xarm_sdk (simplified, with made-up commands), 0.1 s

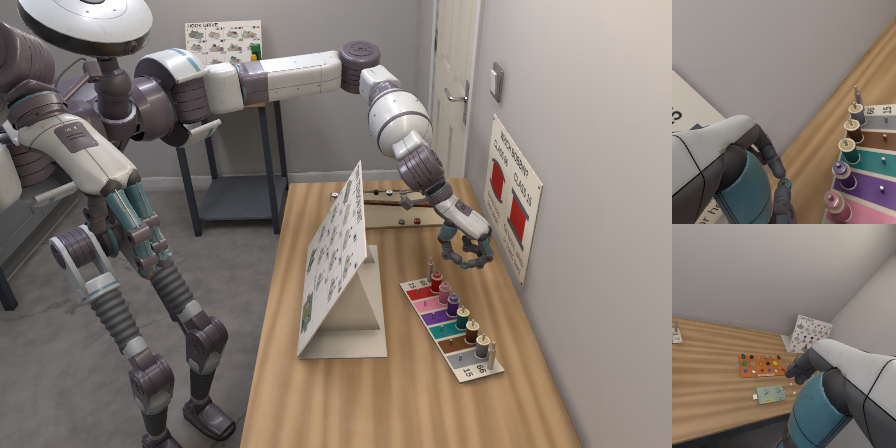R 637 -291 1270, 0 0 -100, 100 0 0, 119, tips 21 -14 152, 30 130 154, 6 130 155. L 804 393 893, 5 1 -100, -97 -22 -5, 3, tips 24 -40 133, 27 -73 136, 9 -55 83. Base. Camera 1231 -547 1643, -56 64 -53, 77 64 -4
right.set_servo_cartesian([636.6, -291.2, 1269.9, 179.9, -0.2, 90.0])
right.set_gripper_position(850)
right.move_thumb(21.3, -13.6, 151.9)
right.move_index(30.0, 129.6, 153.6)
right.move_middle(5.7, 130.3, 154.5)
left.set_servo_cartesian([803.9, 393.2, 892.6, -177.0, -0.3, -77.4])
left.set_gripper_position(23)
left.move_thumb(24.0, -40.4, 133.1)
left.move_index(26.7, -73.5, 135.7)
left.move_middle(8.7, -54.7, 83.5)
base.move(0.0, 0.0, 0.0)

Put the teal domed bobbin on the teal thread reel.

right.set_servo_cartesian([636.6, -291.6, 1269.4, 179.9, -0.3, 90.0])
right.move_index(30.0, 129.5, 153.6)
right.move_middle(5.7, 130.2, 154.5)
left.set_servo_cartesian([829.7, 349.7, 899.6, -176.7, -0.3, -77.4])
left.set_gripper_position(2)
left.move_thumb(24.5, -42.6, 132.1)
left.move_index(27.1, -70.6, 134.4)
left.move_middle(8.7, -54.8, 83.5)
base.move(0.1, 0.0, 0.0)
